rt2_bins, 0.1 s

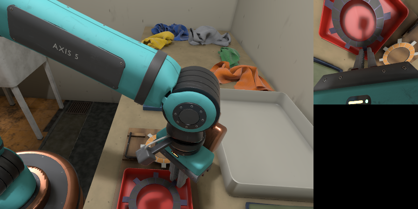R 572 -362 57, 0 0 -100, -37 93 0, 10. Camera 421 -573 460, 31 73 -61, 93 -37 4

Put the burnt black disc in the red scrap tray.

0 128 128 123 128 128 128 255
